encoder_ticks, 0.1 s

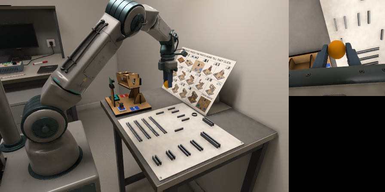R joints 0 41 35 80 -28 70 45, 605 200 1015, 0 -8 -100, -9 -99 8, 36. Torso joints 527. Base. Camera 123 -554 1370, 38 82 -43, 90 -43 -1
2047,2514,2450,2957,1726,2840,2559,36,527,0,0,2048

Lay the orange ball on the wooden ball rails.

1993,2476,2457,2969,1738,2878,2604,36,527,0,0,2048
